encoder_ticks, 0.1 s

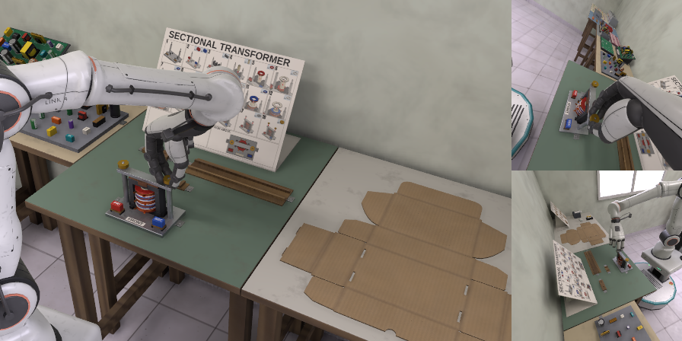R joints 33 3 107 9 94 -136, 480 -117 129, -1 0 -100, 43 90 0, 14, tips 21 50 176, 33 85 178, 8 86 177, -14 57 86, -30 57 77. Torso joints 357. Base. Camera -436 -604 899, 77 24 -58, 33 -94 5
2419,2087,3267,2151,3117,502,14,21,50,176,33,85,178,8,86,177,-14,57,86,-30,57,77,357,0,0,2048

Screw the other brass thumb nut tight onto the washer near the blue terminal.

2431,1987,3374,2262,2920,754,0,23,66,170,32,77,175,8,77,174,-14,58,82,-30,58,75,357,0,0,2048
